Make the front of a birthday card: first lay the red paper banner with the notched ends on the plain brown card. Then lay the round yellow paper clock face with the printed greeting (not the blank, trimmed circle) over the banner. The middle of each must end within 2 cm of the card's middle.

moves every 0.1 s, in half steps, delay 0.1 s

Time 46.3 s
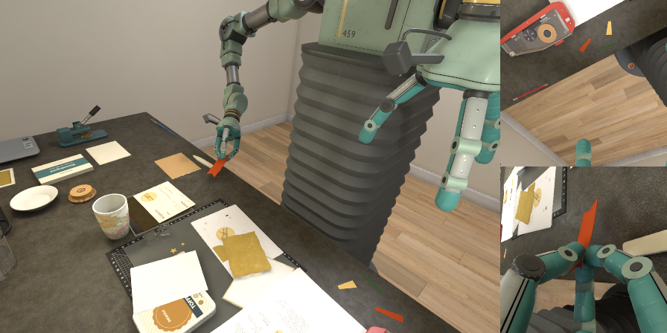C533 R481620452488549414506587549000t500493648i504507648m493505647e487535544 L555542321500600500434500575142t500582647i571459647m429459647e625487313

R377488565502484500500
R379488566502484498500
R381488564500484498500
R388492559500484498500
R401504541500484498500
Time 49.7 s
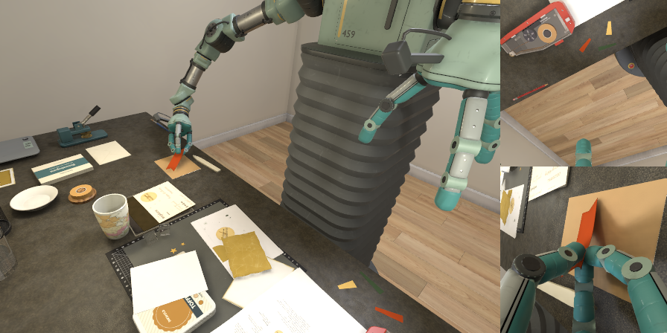C533 R443626467508550414495586550000t500493648i504507647m493505647e476537528 L555542321500600500434500575142t500582647i571459647m429459647e625487313

R502516498
hold
hold
R502498500500500500500
hold
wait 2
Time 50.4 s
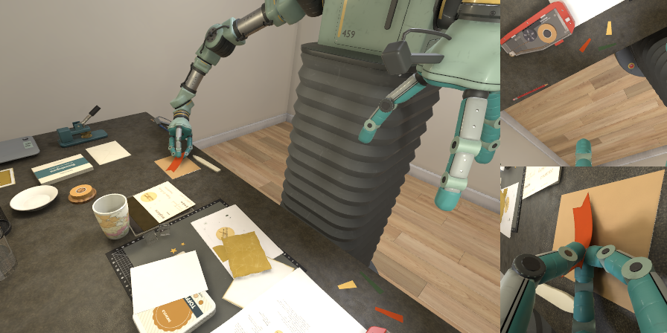C533 R443629466508550414495587550000t500493648i503507647m492505648e476541526 L555542321500600500434500575142t500582647i571459647m429459647e625487313

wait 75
R503498494
R506498491t500512494i489490492
Rt500508495i494493494m509495494
R505496495t500500497i502497497m502499497
R502496498t500494499i508501500m496502499
Rt500493500i509501501m496503500
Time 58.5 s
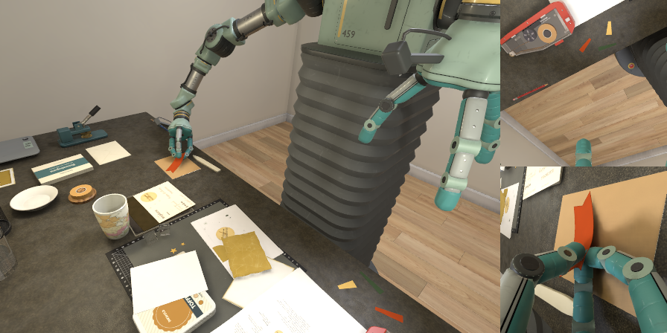C533 R443629465508550414495587550000t500492647i503507646m492504647e476541525 L555542321500600500434500575142t500582647i571459647m429459647e625487313

Rt500494500i508501501m496503500
Rt500498500i504500500m498502500
Ri501500500
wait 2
R503496507
R501496516
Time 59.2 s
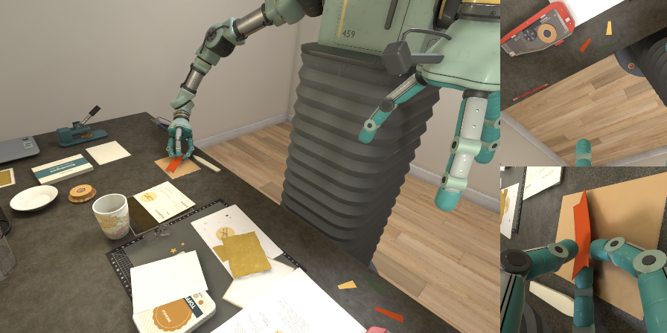C533 R443629465508550414495587550013t500486647i512507647m488507646e476541525 L555542321500600500434500575142t500582647i571459647m429459647e625487313

R499494528
R497492538
R496482544
R498470546
R499454540
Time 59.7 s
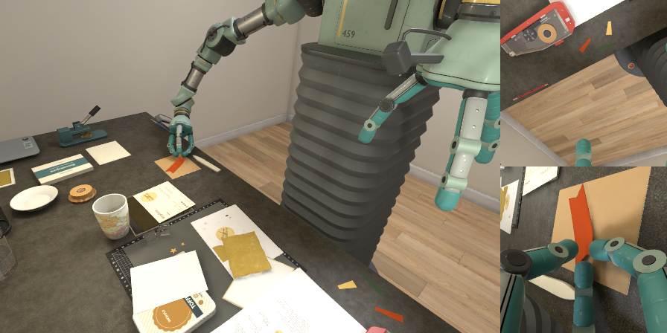C533 R442628471508550414495586550012t500486647i512507647m488507646e477540527 L555542321500600500434500575142t500582647i571459647m429459647e625487313

R500442533
R500440522
R501446516
R502464511
hold
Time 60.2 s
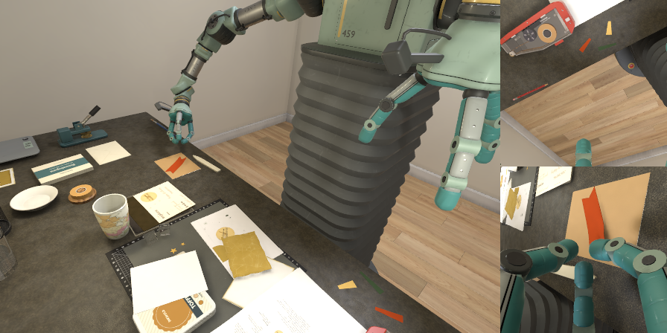C533 R442618477508550414495586550012t500486647i512507647m488507646e477531534 L555542321500600500434500575142t500582647i571459647m429459647e625487313

R502492502
hold
hold
R510492477491514503500t500495500i505502500m495502500
R520488455485528505500
R531484428480540509500i504502500
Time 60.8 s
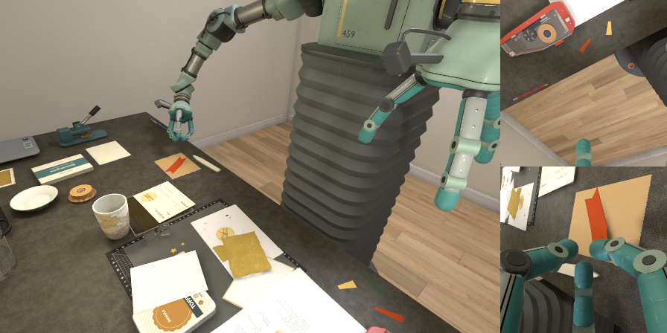C533 R442617477507550413495587549014t500485647i513508647m487508646e477529536 L555542321500600500434500575142t500582647i571459647m429459647e625487313

R538480413482546509500t500498500
R541478404488548510500
R542478402493548507500
R540480412499542506500
R534482425504534503500
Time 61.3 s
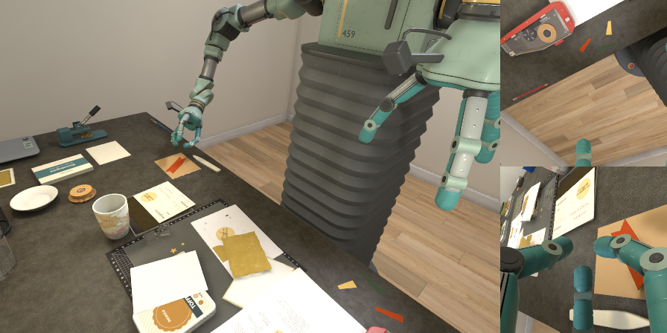C533 R447613460477539411503592539023t500480647i517510647m483509646e482529541 L555542321500600500434500575142t500582647i571459647m429459647e625487313

R530484434508528501500
R527486440510526502500
R525486441514522500500
R524488443516520499500
R522486443519516497500
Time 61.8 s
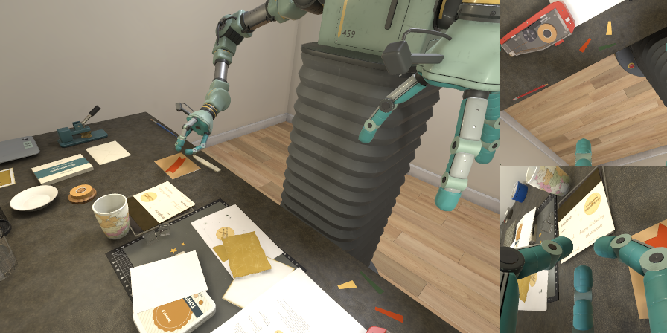C533 R452610446458542420511590541023t500480647i517510647m483509646e485535542 L555542321500600500434500575142t500582647i571459647m429459647e625487313

R525488439523516496500
R528488434528516493500
R533490427534514490500
R539492416539512487500
R545492404546510484500
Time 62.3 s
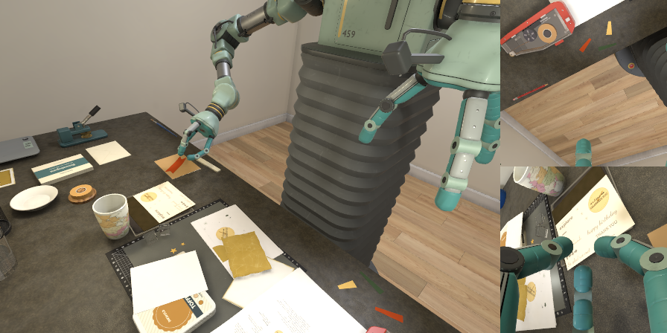C533 R456608433451555432519583553023t500480647i517510647m483509646e480539533 L555542321500600500434500575142t500582647i571459647m429459647e625487313

R551494397548508482500
R553496396550504480500
R555498396550502480500
R555500398548500480500
R555504398548498480500
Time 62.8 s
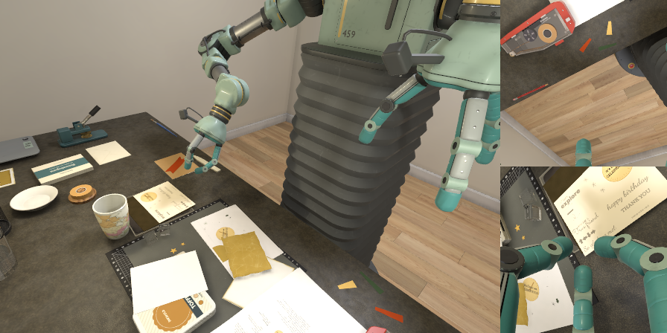C533 R465608413456578456531560574023t500480647i517510647m483509646e472547506 L555542320500600500434500575142t500582647i571459647m429459647e625487313

R555506398549496478500
R555506398549496478500
R557506396547496476500
R557510398547496478500
R554514400545494477500
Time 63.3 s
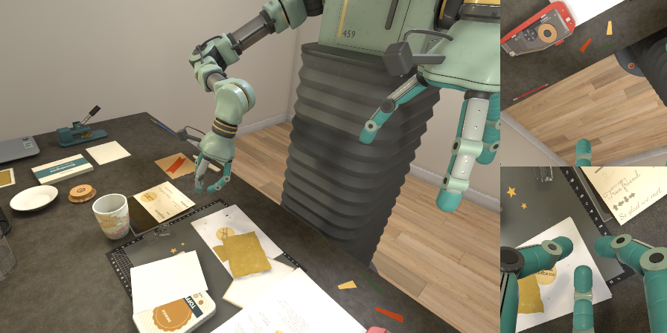C533 R476610393469594484536527589023t500480647i517510647m483509646e472548469 L556542320500600500434500575142t500582647i571459647m429459647e626487313

R545530417545494477500
R536544437543494477500
R522554465532496481500
R511550486518496489500
R502536498
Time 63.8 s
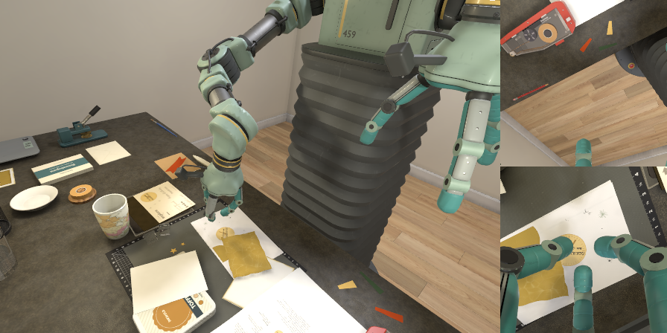C533 R485617377485598513534493594023t500480647i517510647m483509646e484546439 L556542320500600500434500575142t500582647i571459647m429459647e626487313

hold
hold
hold
hold
hold
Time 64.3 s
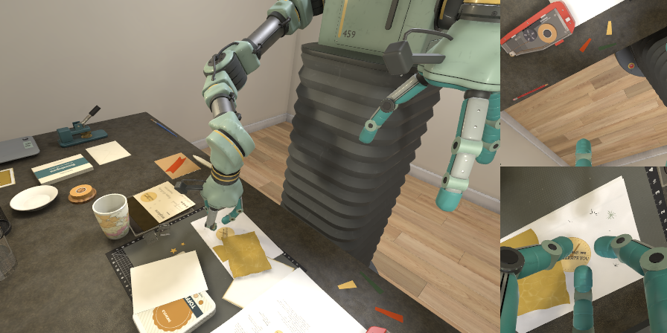C533 R485622377486598515532490594023t500480647i517510647m483509646e487548436 L556542321500600500434500575142t500582647i571459647m429459647e626487313

hold
hold
R501496506
hold
hold
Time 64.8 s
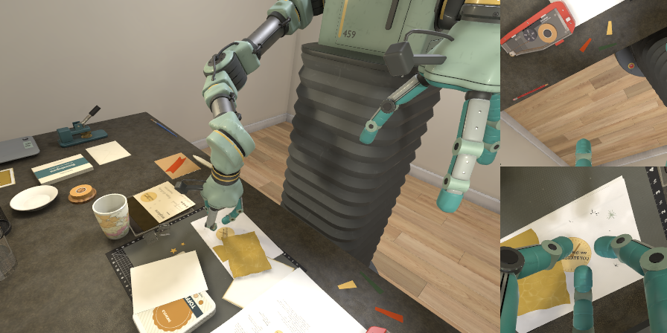C533 R485622377486598515532490594023t500480647i517510647m483509646e487548436 L556542320500600500434500575142t500582647i571459647m429459647e626487313

hold
R500506502500502500500
R498516502
R498524502502502498500
R497524504
R500522502
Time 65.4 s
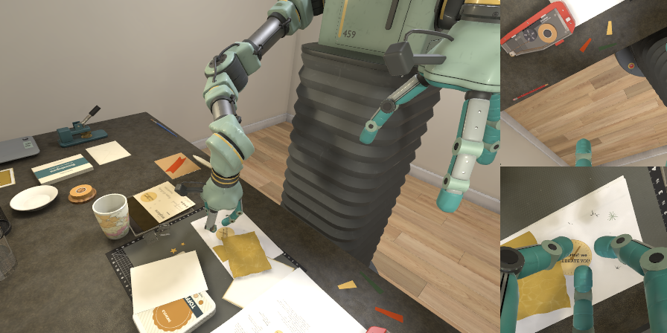C533 R485625377487598516533489594023t500480647i517510647m483509646e488549436 L556542320500600500434500575142t500582647i571459647m429459647e626487313

R500522502
R502518502
R501514504
R501508504
hold
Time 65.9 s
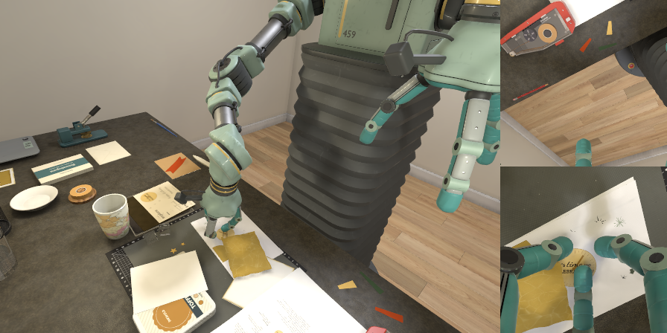C533 R485629377487598517533488594023t500480647i517510647m483509646e490551435 L556542320500600500434500575142t500582647i571459647m429459647e626487313

hold
R499500504
R498500502
R494500499
R487500494
R482498489
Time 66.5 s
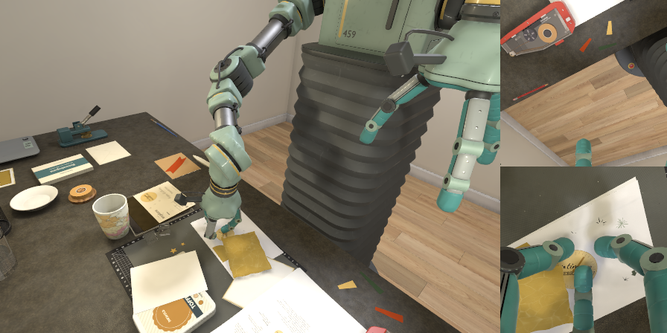C533 R484630376487598516533489594022t500482646i517510647m483510646e491551435 L556542320500600500434500575142t500582647i571459647m429459647e626487313

R478498484
R478498484t500497501m500500501
R482498487
R485498491
Rt500497501
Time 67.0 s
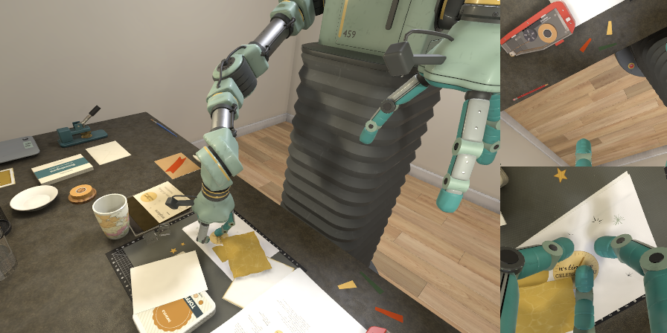C533 R480630373488598517533488594023t500481646i517510647m483511647e493549431 L556542320500600500434500575142t500582647i571459647m429459647e625487313

hold
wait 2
Rt500495502i501501500m498499500
R501500506t500493502i503502500m496500500
R501500508
R503500509t500491501i503502500m495501500
